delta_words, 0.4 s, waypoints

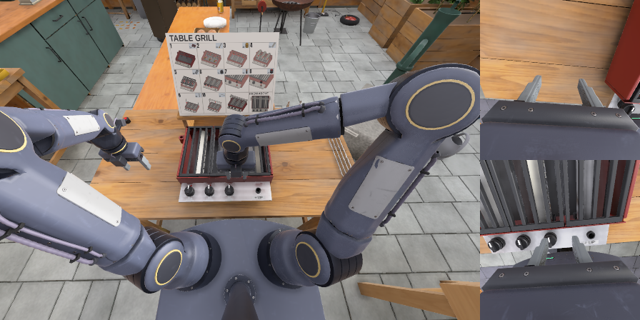R -11 526 264, 0 100 2, 100 0 1, 44. L -385 553 314, 0 100 0, 100 0 2, 68. Base. Camera 1504, 0 85 53, 100 0 0

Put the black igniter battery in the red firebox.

R right 124 up 14 away 110 tipaway 6 cw 4 tipright 1 L right 0 tipaway 0 B500500500
